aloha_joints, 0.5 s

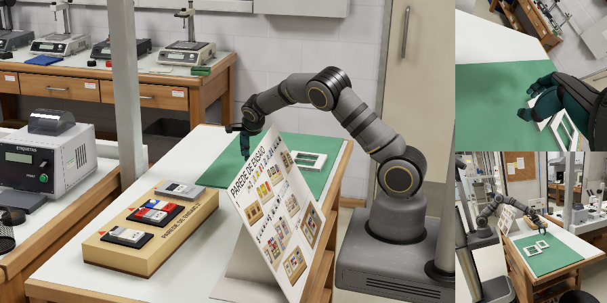R joints 5 41 -28 84 -11 31 50, 542 -288 69, 0 1 -100, 43 -90 -1, 34, tips 13 16 104, 18 63 105, 4 63 105. Torso joints 584. Base. Camera 12 1375 793, 31 -87 -38, -94 -33 0
[0.085, 0.720, -0.497, 1.458, -0.185, 0.540, 0.876, 0.42, 0.013, 0.016, 0.104, 0.018, 0.063, 0.105, 0.004, 0.063, 0.105, 0.584, 0.000, 0.000, 0.000]

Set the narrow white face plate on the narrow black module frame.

[0.337, 1.012, -0.576, 1.050, -0.073, 0.779, 1.042, 0.44, 0.013, 0.015, 0.105, 0.018, 0.064, 0.105, 0.004, 0.063, 0.105, 0.584, 0.000, 0.000, 0.000]
